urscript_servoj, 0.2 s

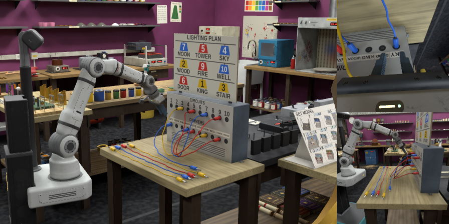R joints -21 22 91 -7 37 13, 676 214 1043, 50 11 -86, -21 98 1, 30. Torso joints 416. Base. Camera -300 -2013 1587, 40 89 -22, 91 -41 0
servoj([-0.3583, 0.3781, 1.5916, -0.1205, 0.6400, 0.2282])
rq_move(185)
set_torso([0.416])
set_base([0.000, 0.000, 0.0000])

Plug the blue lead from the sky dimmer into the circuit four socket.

servoj([-0.3279, 0.2792, 1.6402, -0.1713, 0.7053, 0.3157])
